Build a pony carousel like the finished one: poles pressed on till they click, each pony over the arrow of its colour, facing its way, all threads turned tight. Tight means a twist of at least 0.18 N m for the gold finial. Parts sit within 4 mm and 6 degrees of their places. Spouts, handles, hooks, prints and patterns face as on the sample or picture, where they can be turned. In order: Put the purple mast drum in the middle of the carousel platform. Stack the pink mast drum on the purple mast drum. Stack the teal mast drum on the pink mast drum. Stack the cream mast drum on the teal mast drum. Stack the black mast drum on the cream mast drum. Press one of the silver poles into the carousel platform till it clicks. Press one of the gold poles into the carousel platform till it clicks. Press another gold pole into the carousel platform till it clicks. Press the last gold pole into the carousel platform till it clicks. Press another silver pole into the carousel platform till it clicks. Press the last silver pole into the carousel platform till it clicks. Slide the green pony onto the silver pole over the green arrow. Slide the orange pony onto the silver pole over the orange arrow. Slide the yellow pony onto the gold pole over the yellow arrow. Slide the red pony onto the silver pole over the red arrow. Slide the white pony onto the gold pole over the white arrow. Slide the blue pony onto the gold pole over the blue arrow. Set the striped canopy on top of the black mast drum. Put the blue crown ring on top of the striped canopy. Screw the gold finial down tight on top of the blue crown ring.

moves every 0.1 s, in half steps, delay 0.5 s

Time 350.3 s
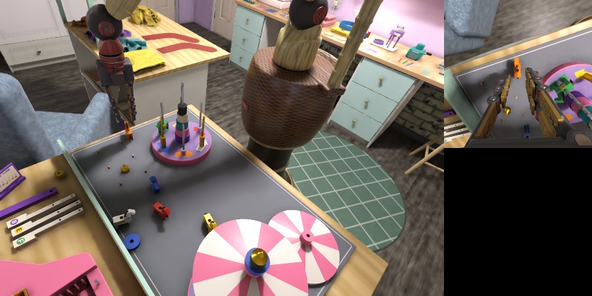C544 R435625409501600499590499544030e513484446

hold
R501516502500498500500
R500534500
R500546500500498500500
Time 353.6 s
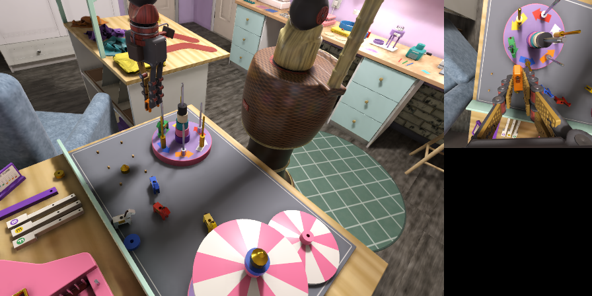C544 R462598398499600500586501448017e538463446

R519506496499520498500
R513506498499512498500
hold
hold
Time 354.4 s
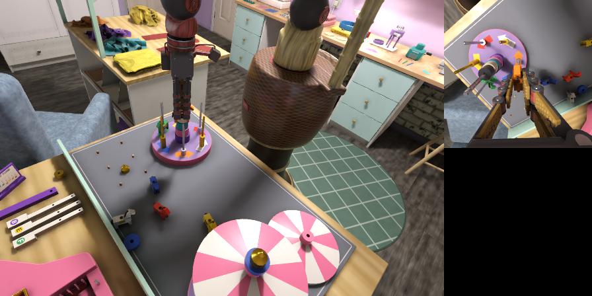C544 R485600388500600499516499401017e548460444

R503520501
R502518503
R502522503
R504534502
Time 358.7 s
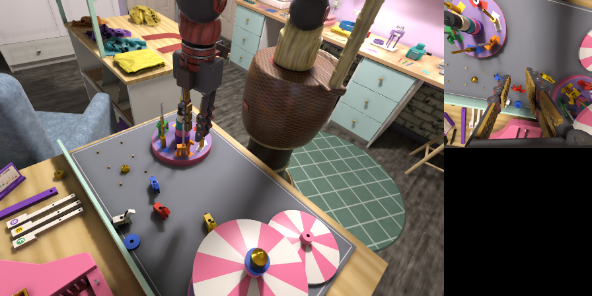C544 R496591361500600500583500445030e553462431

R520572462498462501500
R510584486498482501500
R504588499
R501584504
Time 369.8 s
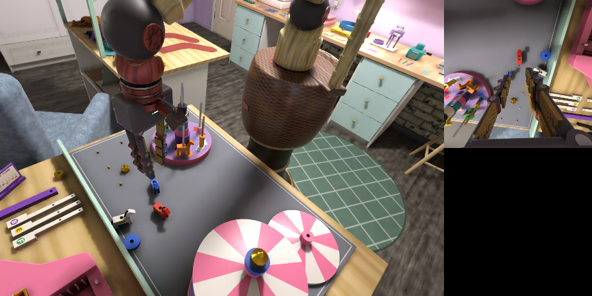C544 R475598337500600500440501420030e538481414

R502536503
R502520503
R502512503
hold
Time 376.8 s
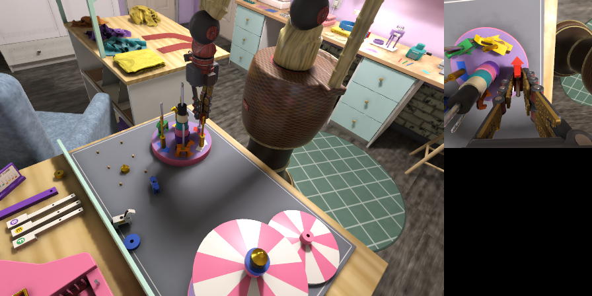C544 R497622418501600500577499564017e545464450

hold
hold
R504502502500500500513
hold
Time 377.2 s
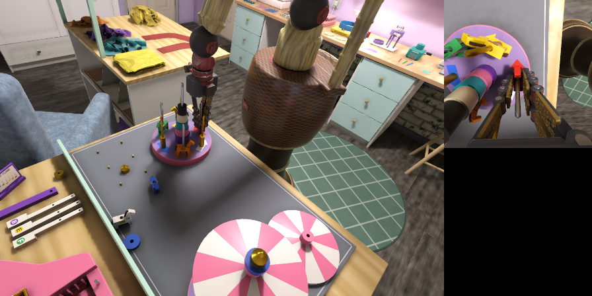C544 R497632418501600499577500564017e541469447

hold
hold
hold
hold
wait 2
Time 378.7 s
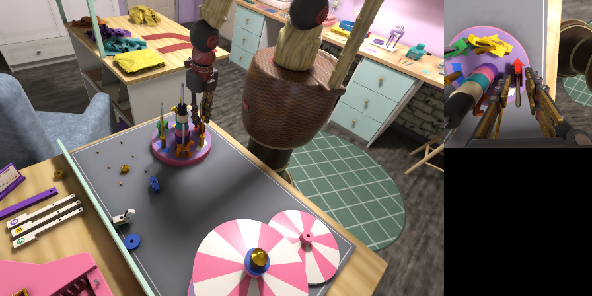C544 R497625418500600499577500564030e545464450

R523466396503462501500
R505492385503456501500
R478502384501454502500
R454502388499456503500
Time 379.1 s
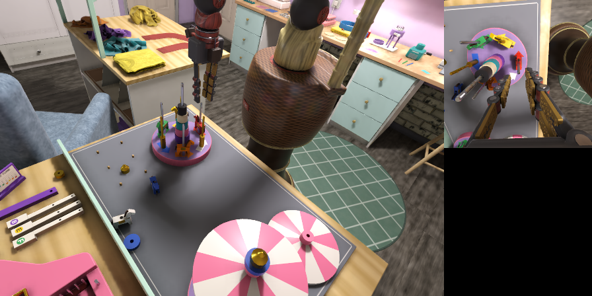C544 R499601415499600499575501566030e560452459

R438502397498456501500
R433502403498458501500
R427502405498458504500
R427502405498458504500
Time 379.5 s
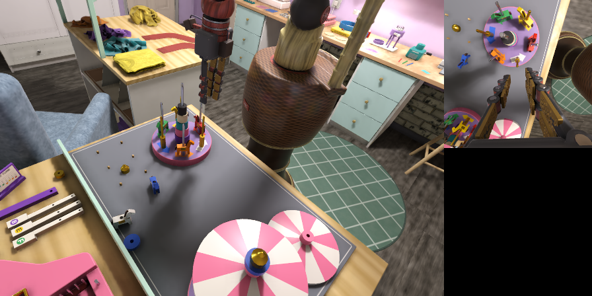C544 R502591395498600501555500584030e563452453

R425502406498460504500
R425502406496460505500
R426504408496458505500
R430512413498460504500
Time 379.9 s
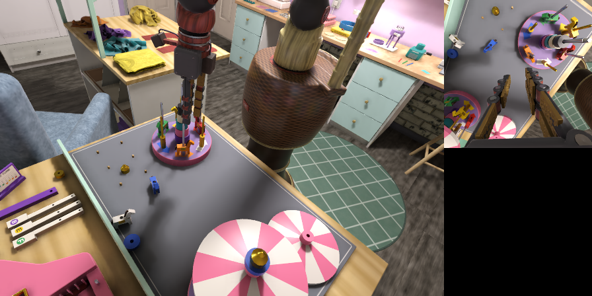C544 R490591372497600502525499597030e553459438

R435528416498464504500
R444550430495470503500
R458570446495476503500
R472580466497482502500
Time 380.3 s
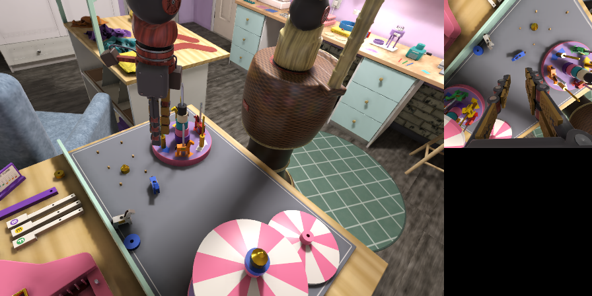C544 R473591351495600500495499600030e542470424

R485588481498490504500
R493586493498494504500
R500582500
R501566502
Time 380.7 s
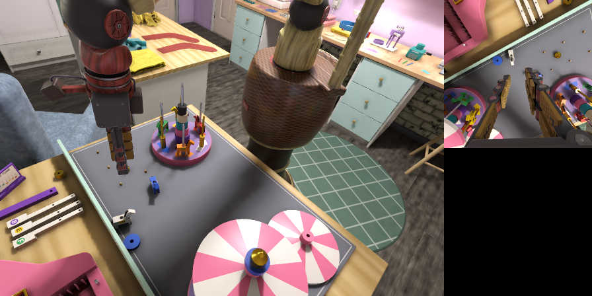C544 R459596332493600498469500595030e532487412

R502550503
R502530503
R502520503
R502510503
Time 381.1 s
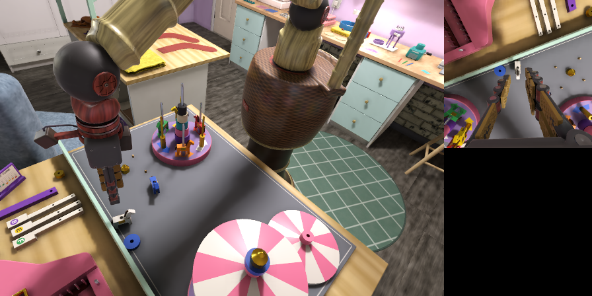C544 R454612326493600497460500592030e526501405

hold
hold
hold
R504518502
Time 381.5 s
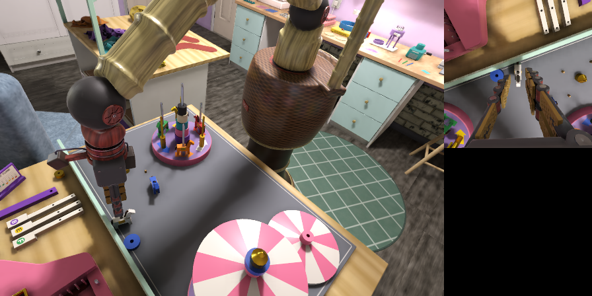C544 R454626326492600497460500591030e525507403

R503536501
R502548503
R501544502
R502536503500502500500
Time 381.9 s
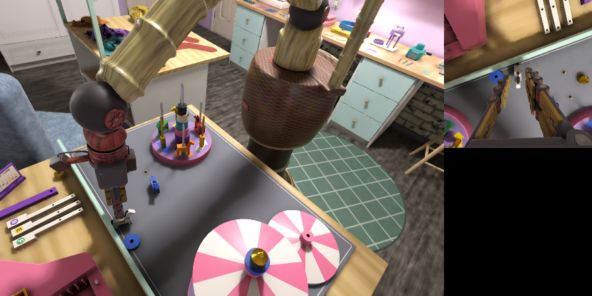C544 R454627326492600496460500591030e525508403

R504526502500502500482
R504514502
R503510505
R502504503
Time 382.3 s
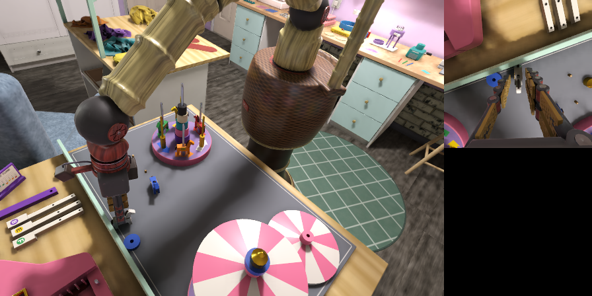C544 R454635326492600497460500591030e524512402

hold
hold
hold
hold
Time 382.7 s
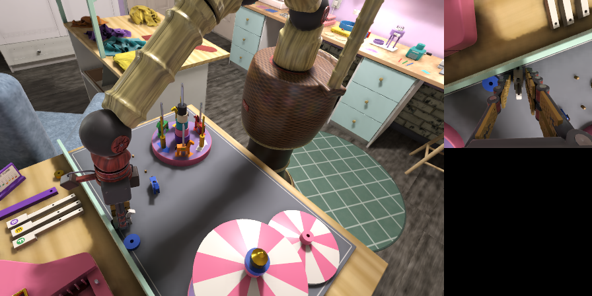C544 R454640326493600497460500592030e523517401

hold
R501470502500500500493
R501440502500500500504
R501402502
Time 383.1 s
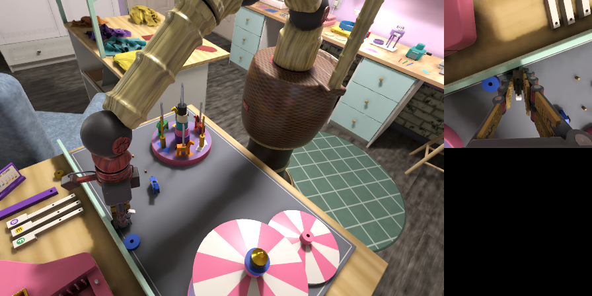C544 R454641326492600497460500592017e523517401

R503382505500506500500
R507374514500526500500
R517382527500552500500
R523406537502574499500
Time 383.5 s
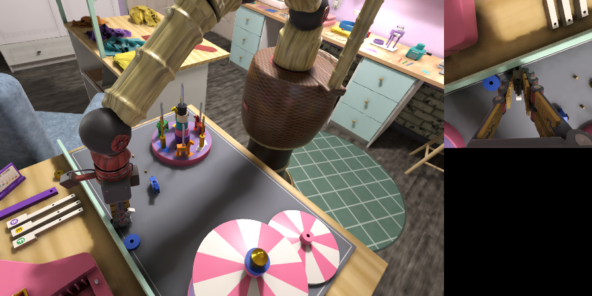C544 R454640326493600497460500592017e523516401

R527436542502588499500
R528460544502592499500
R529472545502594499500
R530482547502594499500
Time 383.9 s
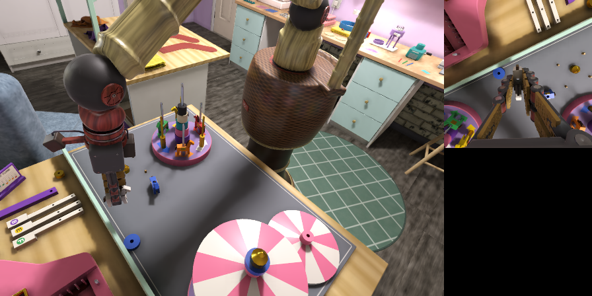C544 R455614328492600497473501596017e527501406

R530488547502594499500
R530492547502592499500
R530496547502592499500
R529498545502594499500
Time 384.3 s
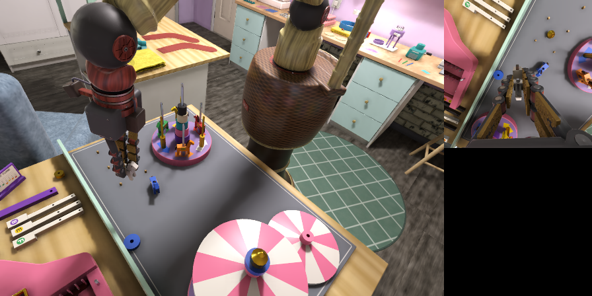C544 R460601335492600501527501596017e532487411

R529496545502594499500
R531498544502592499500
R531498544500592500500
R531498544500594500500
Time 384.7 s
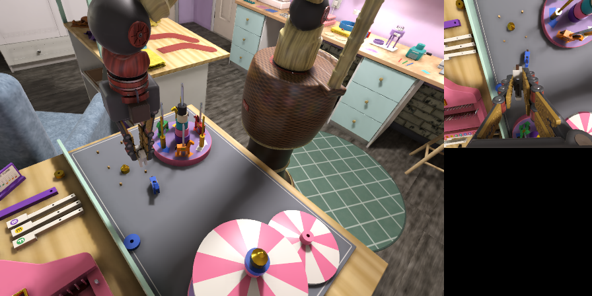C544 R466599346496600506587501549017e535481416

R529498545502594499500
R529500545502592499500
R529500545500592500500
R531500544500592500500
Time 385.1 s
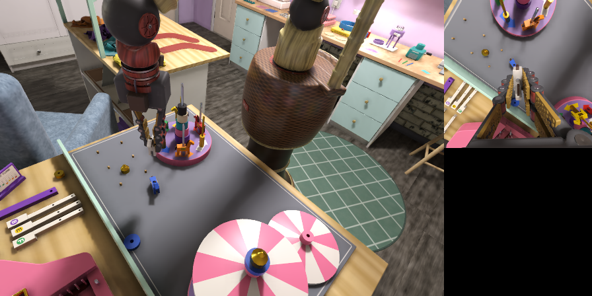C544 R472599355502600508598500482017e537476421

R529498545502592499500
R529498545502594499500
R530498543500594500500
R530498543500592500500
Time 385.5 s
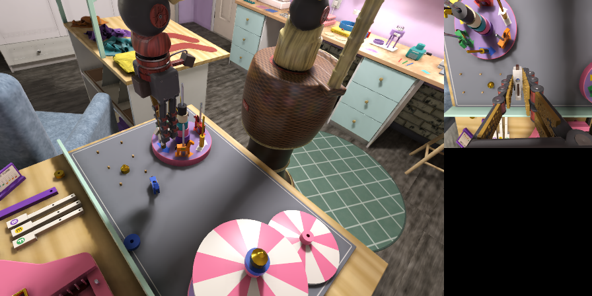C544 R478599365507600505564500423017e539471427

R529498545502592499500
R528498544502592499500
R528500544502592499500
R529500545500592500500
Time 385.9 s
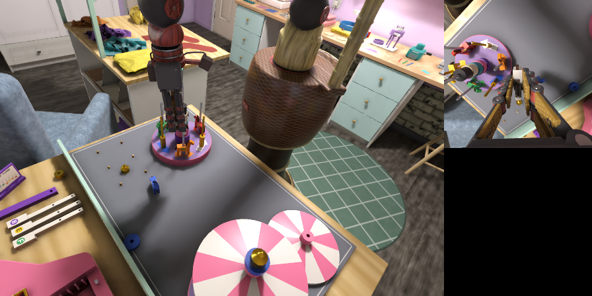C544 R484599374508600499499499400017e543465435

R529500545500592500500
R531500544500592500500
R530502543502590499500
R525502539502582499500
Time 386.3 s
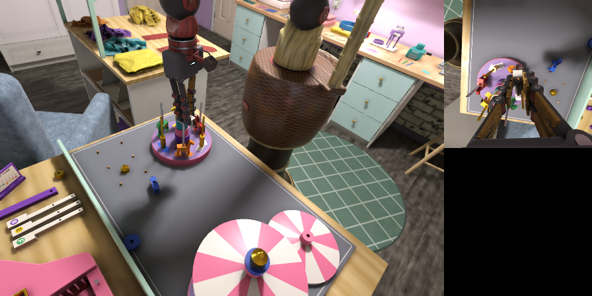C544 R490599383507600494436500423017e548460443

R520502532502568499500
R517502525503550501500
R511502516501534502500
R508504511500520500500
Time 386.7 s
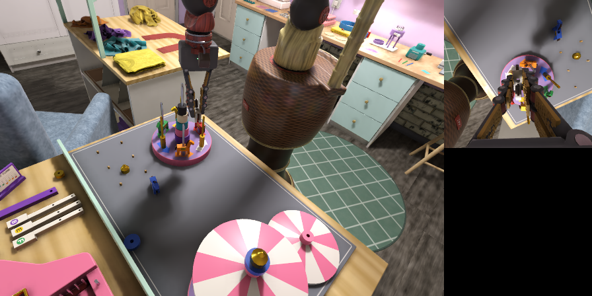C544 R496599393502600491402500482017e555455450

R506506508500512500500
R503504505500506500500
R504500502500502500500
hold
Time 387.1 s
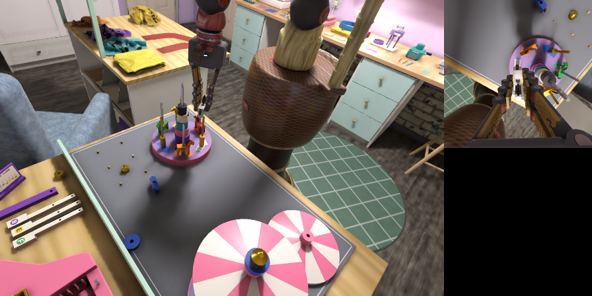C544 R499600399498600492404500527017e559453454

hold
R506508501
R507518500
R507522500
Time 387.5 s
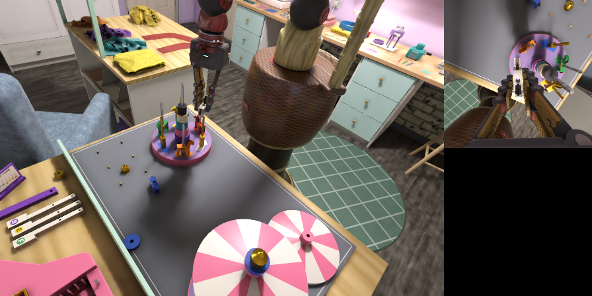C544 R500601400497600492406500535017e560453455

R506520501
R504518502
R502520503
R502536503
R502554503
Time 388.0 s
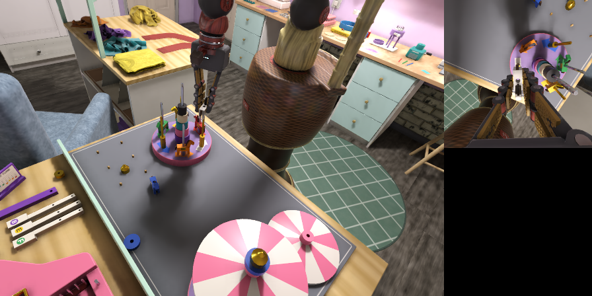C544 R501602400497600492406500535017e559454454

R504566502
R503568501
R503556501
R502540503
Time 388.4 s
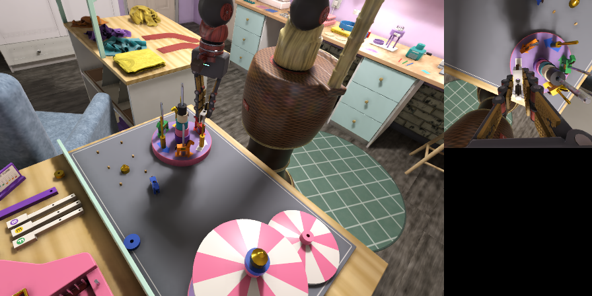C544 R501607400497600492406500535017e557455452

R502524503
R504516502
hold
hold
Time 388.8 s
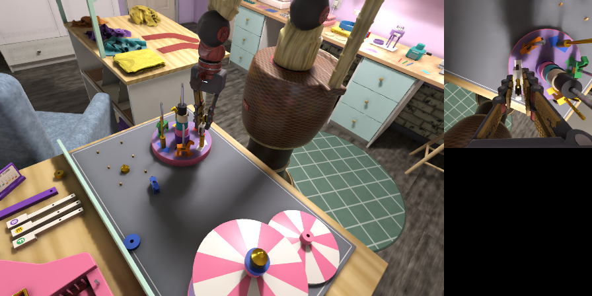C544 R501620399498600492406501535017e550462445

R502500503
hold
R503500501500500500513
hold
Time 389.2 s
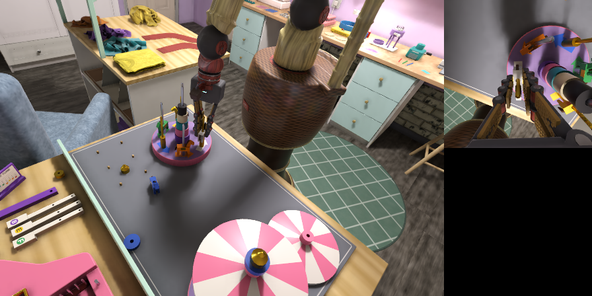C544 R501626400497600492406501535017e546466442

hold
hold
hold
hold
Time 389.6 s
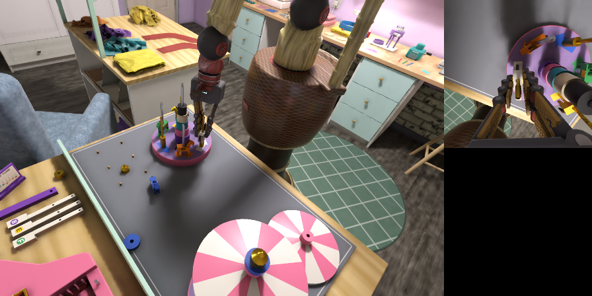C544 R501627400497600492406500535017e546466442

R502496503
R502474503
R501446502
R501414502
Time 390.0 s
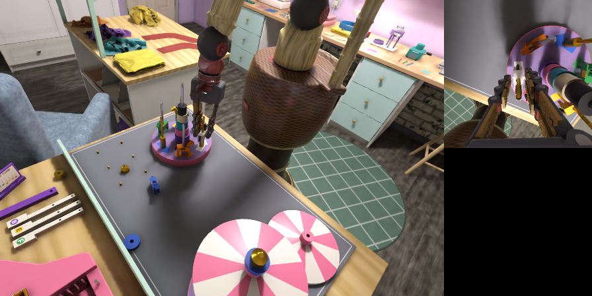C544 R501627399497600492406500535030e546466442

R501394502
R494382492500496500500
R486388480502488499500
R463418450504472499500
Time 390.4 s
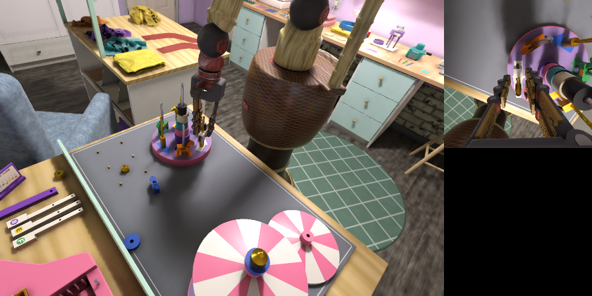C544 R501625400497600492406500535030e547465443

R442454421506458498500
R429484405506450498500
R427498402506448498500
R431500404504446499500
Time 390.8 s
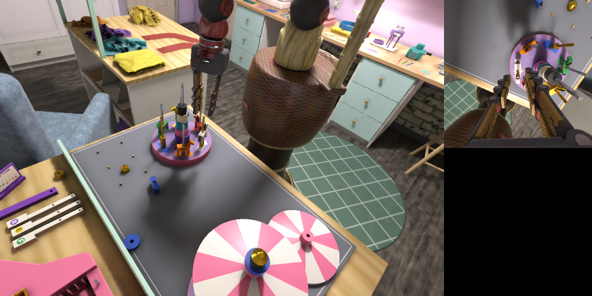C544 R500604399497600491406500534030e558454453

R433500408504446502500
R438514414502450503500
R445534424502456503500
R462560449499470503500
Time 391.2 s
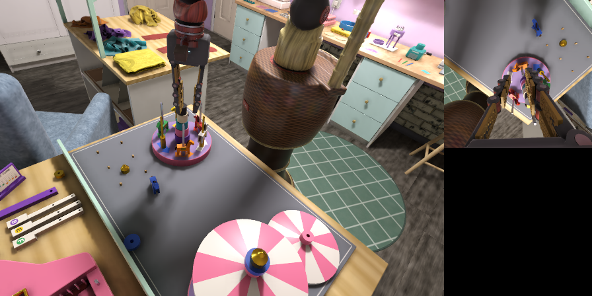C544 R489592384500600494400500507030e554455447

R480578475498484501500
R497588495
R501588502
R505584504
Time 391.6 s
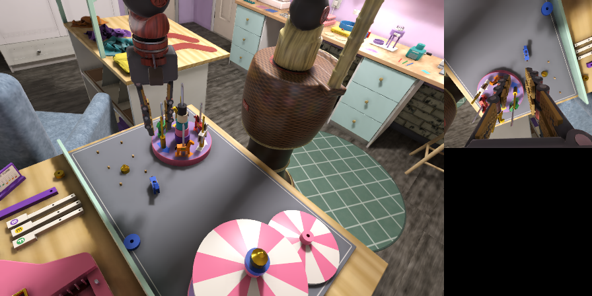C544 R472593361501600500407501464030e541467431

R505576504
R502556503
R501538502
R502524503
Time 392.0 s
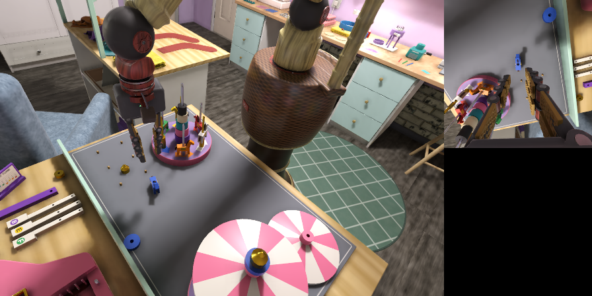C544 R468610355501600500411501454030e533479422

R504516502
R502506503
R502502503
hold
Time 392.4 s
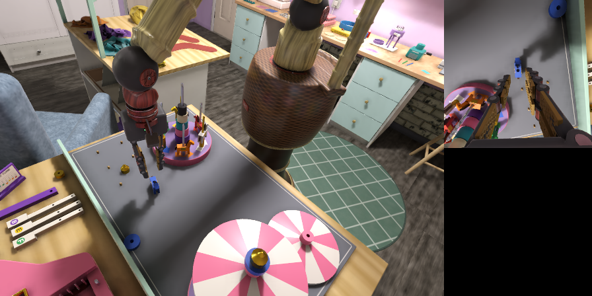C544 R468625355501600500411501454030e529487418

hold
R503516501
R503536501
R504546502
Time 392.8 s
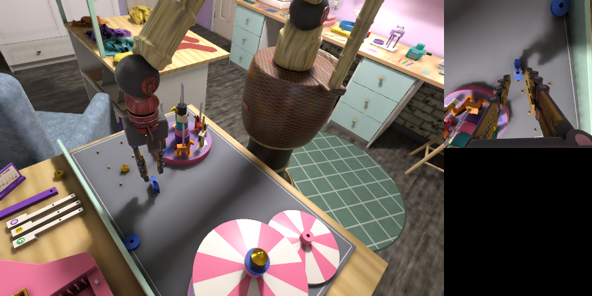C544 R468628355501600500411501455030e528489417

R502542503
R502534503
R504524502499500503482
R503516501
R504512502
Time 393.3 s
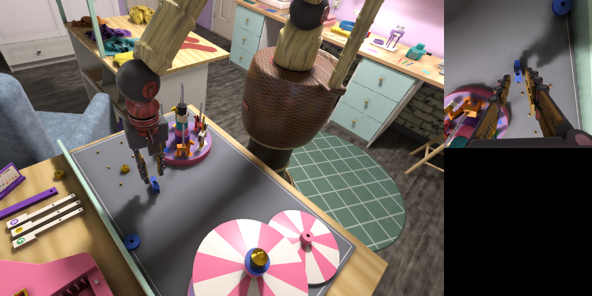C544 R468630355501600500411500455030e527492416

R502506503
hold
hold
hold
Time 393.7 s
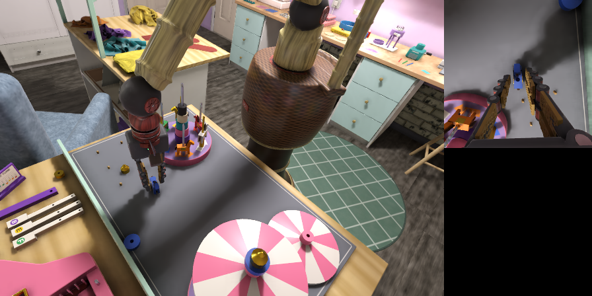C544 R468639355501600500411501455030e526496414

R501500502500500500493
R501500502500500500504
hold
hold
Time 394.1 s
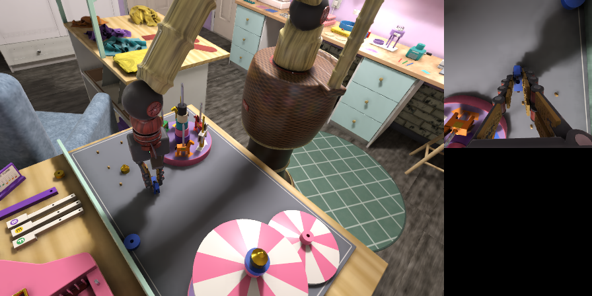C544 R468641355500600500411500455017e526497413

R502474503
R502444503
R501408502
R502390503
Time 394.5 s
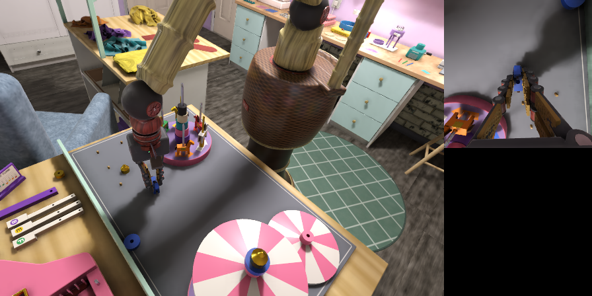C544 R468641355500600500411500455017e525497413

R502378510
R502380523502496499500
R502392552502492499500
R502412579502488499500
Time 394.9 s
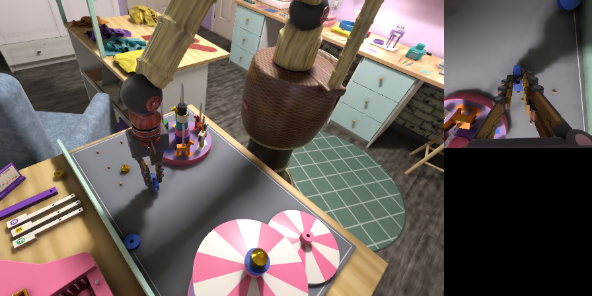C544 R468636355500600500411500455017e527493415

R503446603499484498500
R504476614502482499500
R503496605502484499500
R502500584502486499500
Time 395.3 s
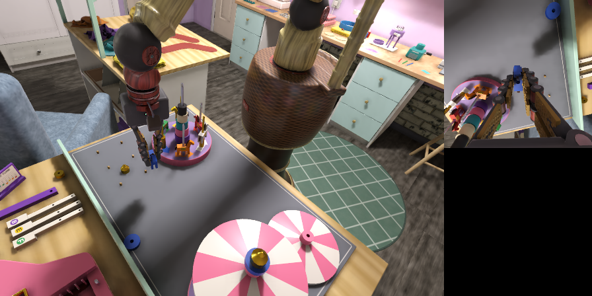C544 R469611358499600499412499453017e533479423

R503504561502490499500
R502506542503492501500
R502504528
R504506517
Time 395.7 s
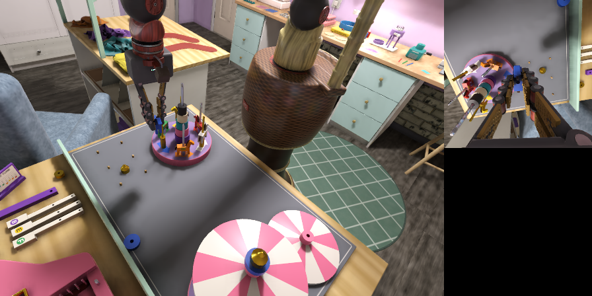C544 R469599378500600499417499444017e539466437

hold
hold
hold
R501510502
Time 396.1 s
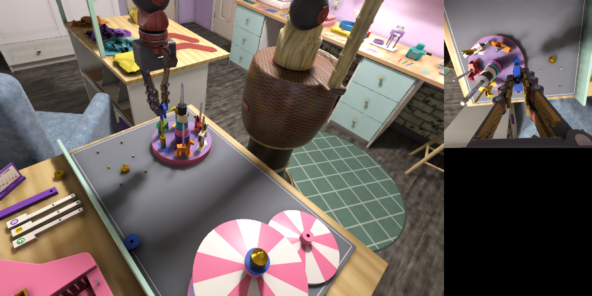C544 R469599392500600499422500437017e540463444

R499520503
R501524502
R501520502
R504518502
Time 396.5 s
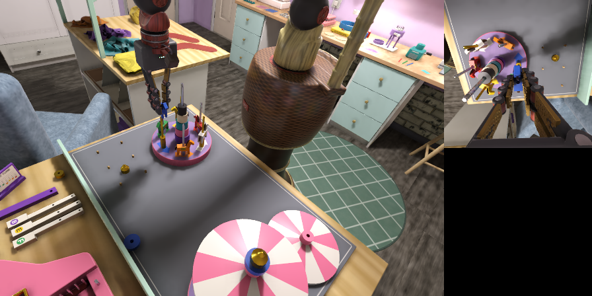C544 R469600394500600500422500437017e540463444

R502520503
R502536503
R501552502
R503566501
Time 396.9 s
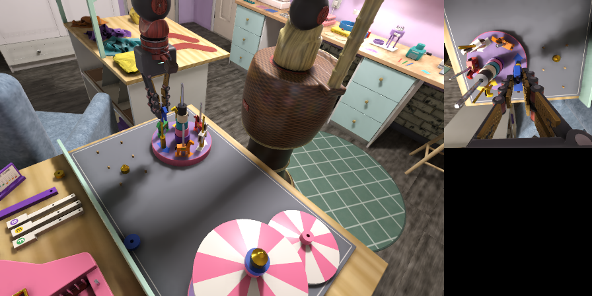C544 R468604394500600500422500437017e538464443

R504570502
R504558502
R502538503
R502522503
